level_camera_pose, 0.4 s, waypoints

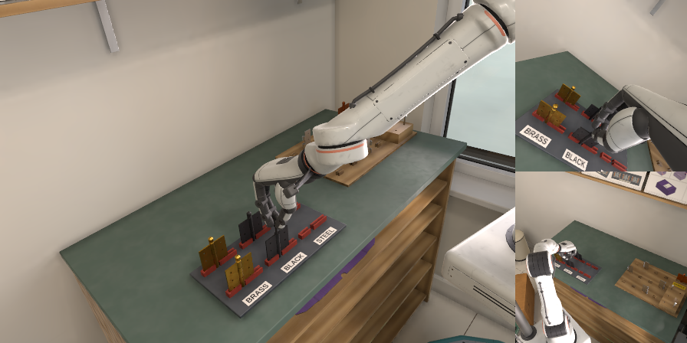R -15 539 680, -7 99 8, -69 -11 71, 0, tips 23 54 176, 34 75 178, 9 75 178, -14 61 79, -31 60 72. Base. Camera 671, -6 51 86, 99 11 0
R496635420493599508431489571000t500500500i500500500m500500500r500500500l500500500 B500500500

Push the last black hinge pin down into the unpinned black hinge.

R496641420492599509431489571000t500510498i499494498m499494497l501500500
